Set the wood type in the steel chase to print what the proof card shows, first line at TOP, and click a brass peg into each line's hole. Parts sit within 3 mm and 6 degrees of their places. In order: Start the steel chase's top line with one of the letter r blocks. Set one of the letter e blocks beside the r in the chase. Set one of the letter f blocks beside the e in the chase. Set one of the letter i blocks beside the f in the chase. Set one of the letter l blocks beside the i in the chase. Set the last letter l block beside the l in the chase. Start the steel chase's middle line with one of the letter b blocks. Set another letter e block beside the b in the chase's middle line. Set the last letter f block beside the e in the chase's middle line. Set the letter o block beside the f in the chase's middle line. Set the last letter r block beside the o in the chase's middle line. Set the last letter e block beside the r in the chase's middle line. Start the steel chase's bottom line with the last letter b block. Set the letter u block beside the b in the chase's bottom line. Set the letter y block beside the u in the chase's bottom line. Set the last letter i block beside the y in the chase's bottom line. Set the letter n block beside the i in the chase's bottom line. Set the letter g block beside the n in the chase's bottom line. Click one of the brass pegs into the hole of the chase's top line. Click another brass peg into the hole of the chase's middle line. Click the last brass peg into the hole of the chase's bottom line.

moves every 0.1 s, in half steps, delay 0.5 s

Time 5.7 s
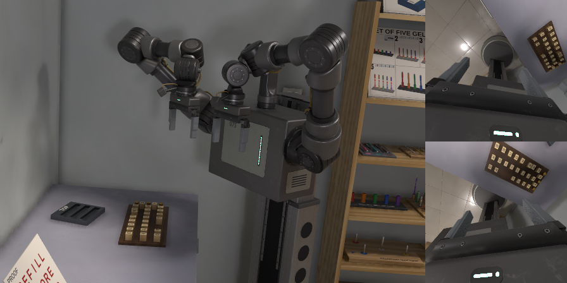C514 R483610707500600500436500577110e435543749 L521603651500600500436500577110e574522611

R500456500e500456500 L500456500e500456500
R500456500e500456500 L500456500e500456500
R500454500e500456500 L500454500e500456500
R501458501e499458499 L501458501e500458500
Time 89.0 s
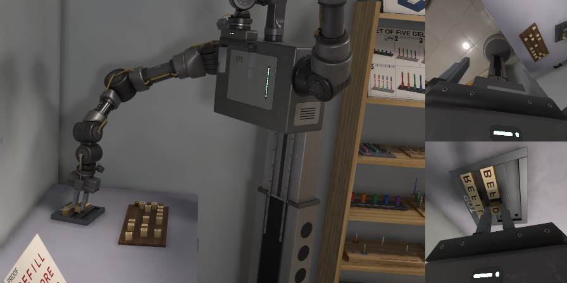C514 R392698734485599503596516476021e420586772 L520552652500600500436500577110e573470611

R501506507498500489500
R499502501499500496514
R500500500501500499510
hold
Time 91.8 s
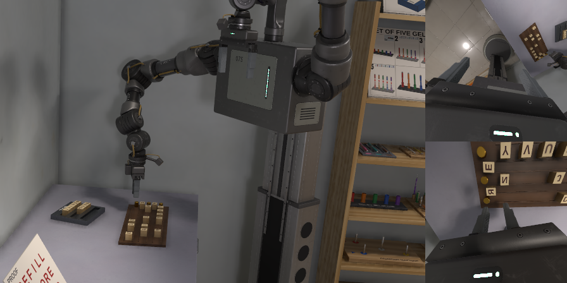C514 R444691762500600500515500401031e431580808 L521552652500600500436500577110e573470611

R500502500
hold
R500500500
hold
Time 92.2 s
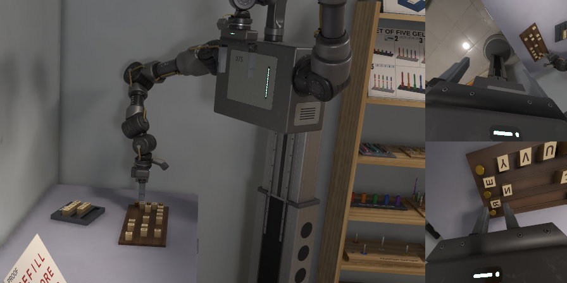C514 R446694763500600500505500400031e432581809 L521552651500600500436500577110e573470611

hold
R503506500
R506512503
R506516503
R501516501
R501520499
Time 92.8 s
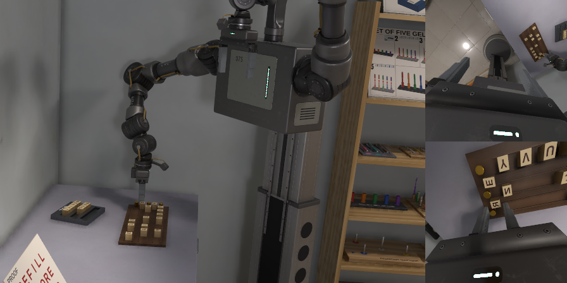C514 R446694763500600500505500400031e432581808 L521552651500600500436500577110e573470611

R501522499
R500516500
R500506500500500500469
hold
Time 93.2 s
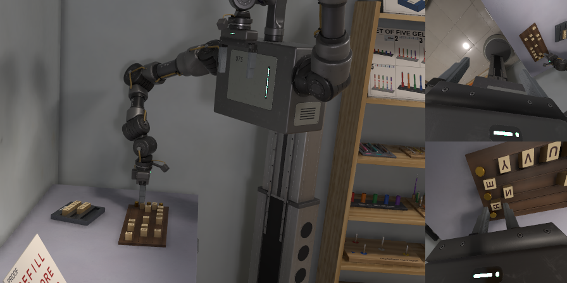C514 R447696763500600500505500400031e433583808 L521552651500600500436500577110e573470611

hold
hold
hold
hold
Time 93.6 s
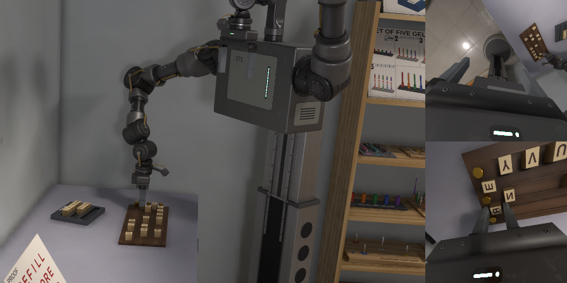C514 R447700763500600500505500400031e433585807 L521552651500600500436500577110e573470611

R500498500
R500486500
R499470499
R492450494
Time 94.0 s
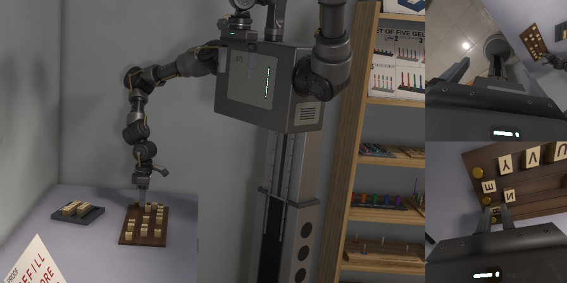C514 R447700763500600500505500400021e433585807 L521552651500600500436500577110e573470611

R479440487500498500500
R454452471503488500500e478474482
R434474455504476502500
R421490448506460500500
R417496446507448502500
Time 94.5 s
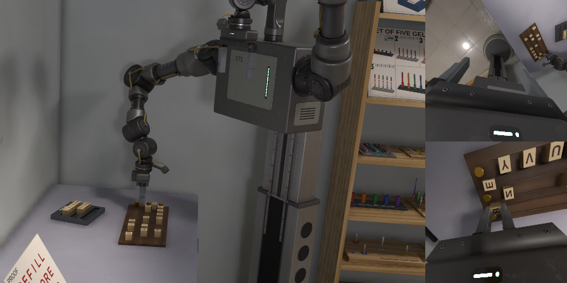C514 R446694763500600500505500400021e433582808 L521552651500600500436500577110e573470611

R418500447507442502500
R418500447507440504500
R418498447507442504500
R418498447505442506500
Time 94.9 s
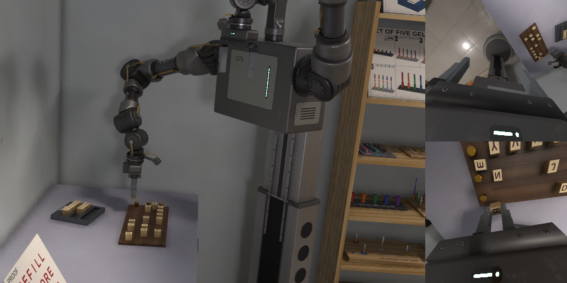C514 R434688755500600502522502402021e428579802 L521552651500600500436500577110e573469611

R418500447505442506500e478496436
R417500449504440507500e480494434
R417502446504440507500
R421506448504444507500
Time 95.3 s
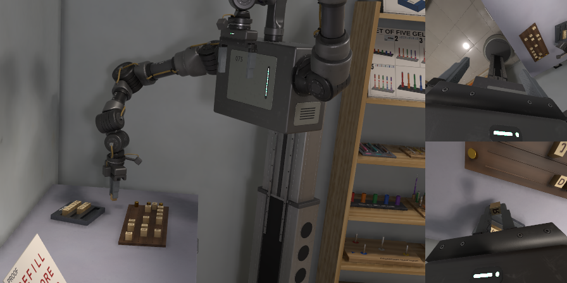C514 R417687744496600506560507420021e422581789 L521552651500600500436500577110e573469611

R438514460503454506500
R459522473500466506500
R481522488500480503500
R496514498
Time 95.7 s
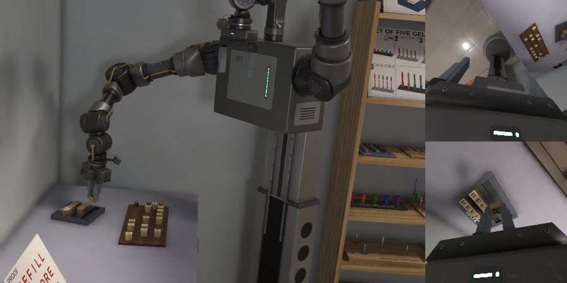C514 R400688733490599506587512452021e418580776 L521552651500600500436500577110e573469611

R501506501
R501502501
hold
hold
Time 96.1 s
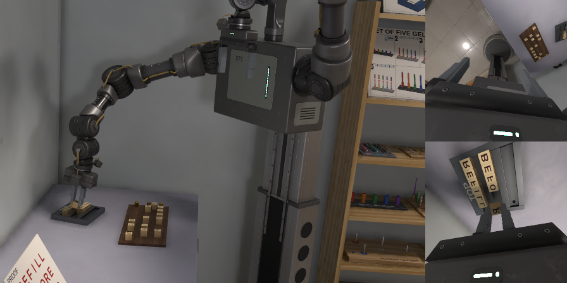C514 R390692727485599504596515476021e418582767 L521552651500600500436500577110e573469611

R503514509
R505528517
R506530516
R504520510
R504508504
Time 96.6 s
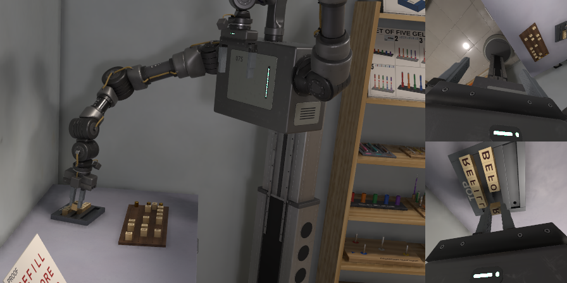C514 R390692727485599504596515477021e418583767 L521552651500600500436500577110e573469611

R508504503
R507504504497500494500
R503506509496500484500
R501510513495500477500
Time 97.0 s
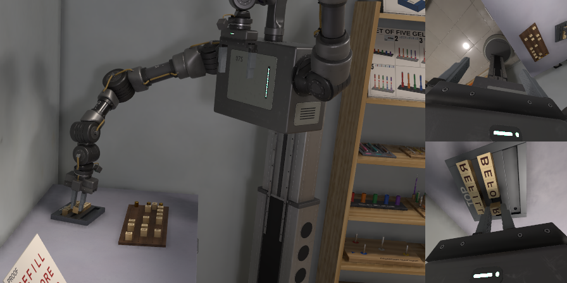C514 R391697730485599504596515476021e419586768 L521552651500600500436500577110e573469611

R500512511494500479500
R500508508496500487500
R499502501499500496515
R500500500500500500510
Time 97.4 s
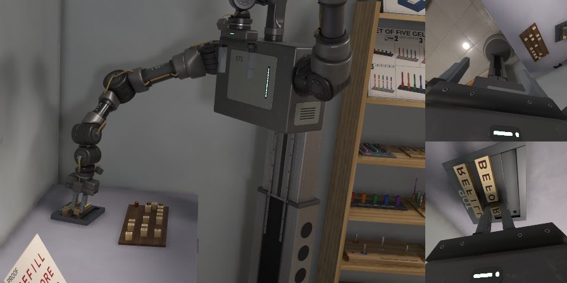C514 R392698730488599503596513476021e419586768 L521552651500600500436500577110e573469611

hold
hold
hold
hold
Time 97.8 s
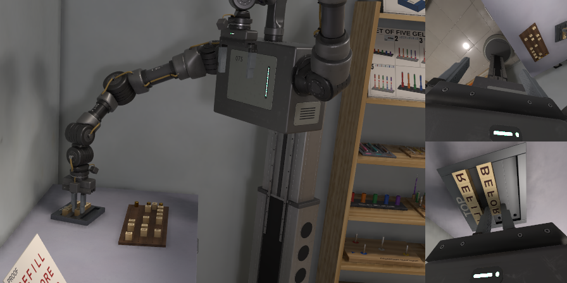C514 R392700732500600500597500476021e420587766 L521552651500600500436500577110e573469611

R500496500
R500484500
R503470500
R515454508
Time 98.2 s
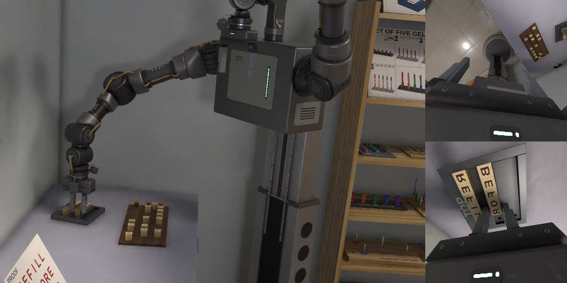C514 R392700732500600500597500476031e420587766 L521552651500600500436500577110e573469611

R536448518500502500500
R563460529500512500500
R586478540501526499500
R597494546501542499500
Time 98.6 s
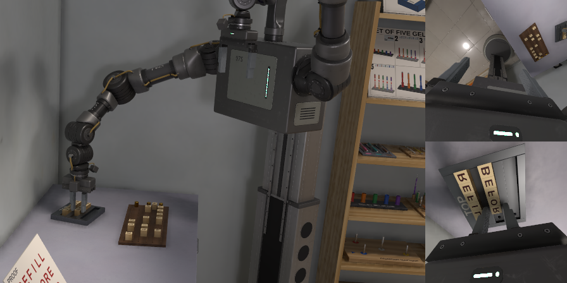C514 R392697732500600500597500476031e419585768 L521552651500600500436500577110e573469611

R597498546500554500500
R597502546500560500500
R597502546499562499500e521498555
R599500545499562499500
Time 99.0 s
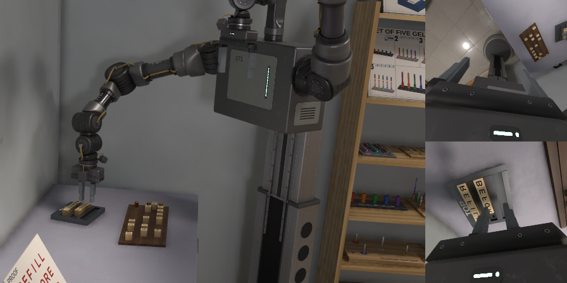C514 R404689738500600500595500467031e420579782 L521552651500600500436500577110e573469611

R600500546500562500500
R597500546501562499500
R597500546500562497500
R595502543499560499500
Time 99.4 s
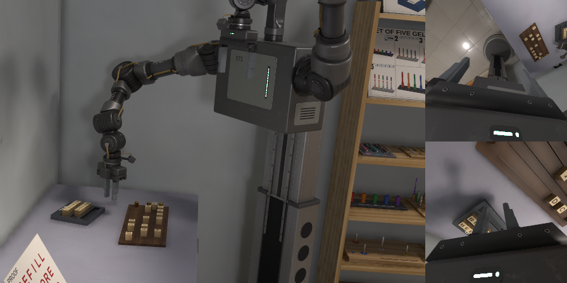C514 R424689747499600500574500432031e424580795 L521552651500600500436500577110e573470611

R588508541500560500500
R568516532500550500500
R543522520500536500500
R521520508500518500500
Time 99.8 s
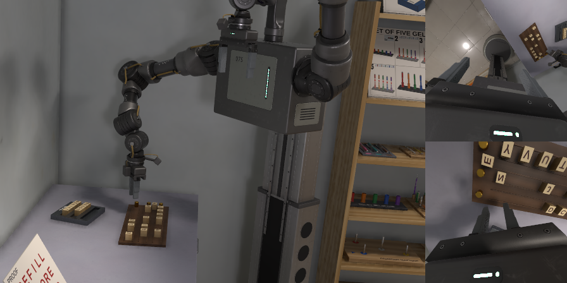C514 R444689757500600500537500407031e429580804 L521552651500600500436500577110e573470611

R507514502
R500508500
hold
hold
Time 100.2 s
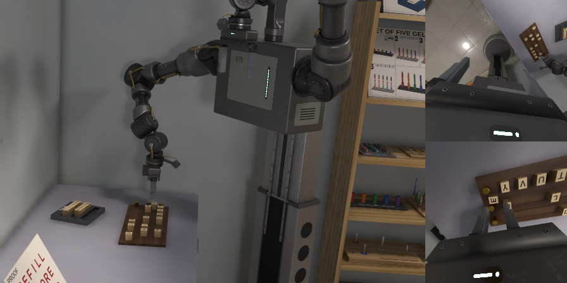C514 R459692764500600500502500400031e434583809 L521552652500600500436500577110e573470611

R500500500
hold
hold
R501506501500500500496
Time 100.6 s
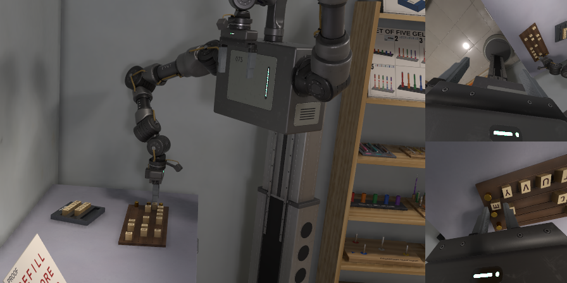C514 R460694764500600500499500400031e434585809 L521552651500600500436500577110e573470611

R501512501
R501516501
R501516501
R501520501
R500520500
R500514500
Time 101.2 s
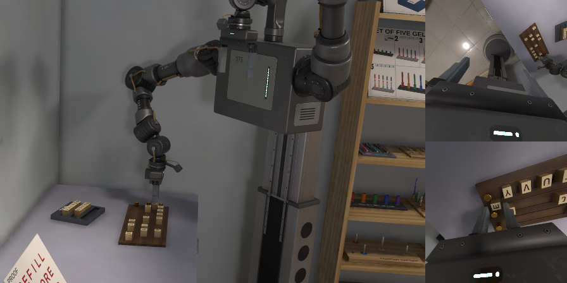C514 R460695764500600500499500400027e434585809 L521552651500600500436500577110e573470611

R500508500500500500473
hold
hold
hold
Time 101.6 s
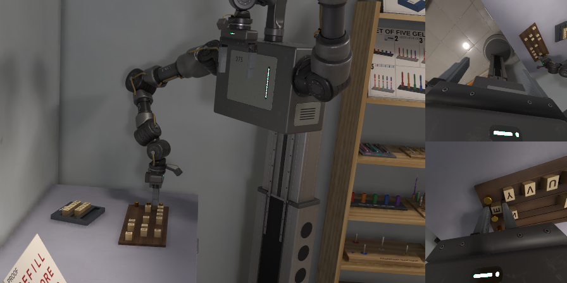C514 R460699764500600500499500400027e435588808 L521552651500600500436500577110e573470611

R501498499
R501486499
R499470499
R490450495e488466505
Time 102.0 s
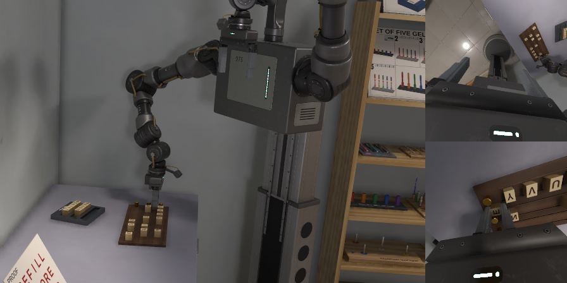C514 R460700764500600500499500400021e435588808 L521552651500600500436500577110e573470611

R476440486500504500500
R450454473501516499500
R425474458504530499500
R411490449504548499500
R408498449507562499500
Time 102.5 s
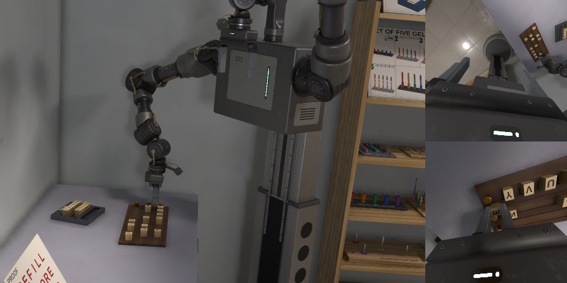C514 R459694764500600500499500400021e434585809 L521552651500600500436500577110e573470611

R408500449507570499500
R411498449506570497500
R413498447504572496500e475504441
R413500447504572496500
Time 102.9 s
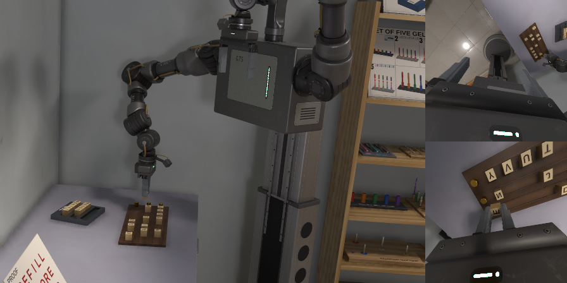C514 R446688756501600501479501402021e429581804 L521552651500600500436500577110e573469611

R410500447504570496500
R411500449504570496500
R411498446504572496500
R414500446503570494500
